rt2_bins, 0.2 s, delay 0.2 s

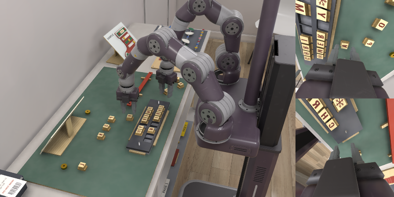R 332 -150 75, 1 2 -100, 92 -39 0, 39. L 465 21 66, 0 -1 -100, 99 11 0, 39. Base. Camera 21 1082 991, 25 -76 -60, -95 -30 -2

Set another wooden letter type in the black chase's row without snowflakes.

0 125 79 128 128 130 70 150 128 128 128 128 128 128 150 128 128 128
